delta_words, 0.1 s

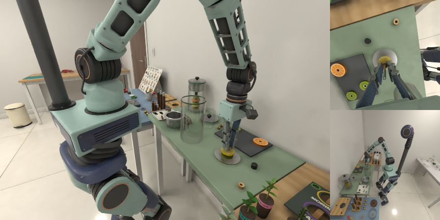R 241 364 479, 0 100 0, -90 0 -44, 17. Base. Camera 1205, -1 40 92, 100 3 0

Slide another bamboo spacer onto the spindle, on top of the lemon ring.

R down 6 tipaway 0 close 5
